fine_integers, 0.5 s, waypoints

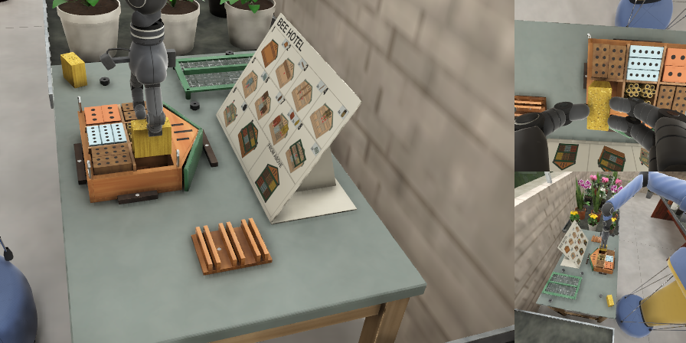R 560 -487 149, -2 -1 -100, 15 99 -1, 28, tips 0 -28 160, 15 23 160, -15 23 160. Base. Camera 281 -1409 754, 40 69 -60, 89 -45 7
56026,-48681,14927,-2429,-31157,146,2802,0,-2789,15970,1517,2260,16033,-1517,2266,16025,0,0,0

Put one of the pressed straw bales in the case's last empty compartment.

56026,-48681,14327,-2419,-31177,220,1415,0,-994,14880,1517,884,15418,-1517,883,15410,-15,64,-5
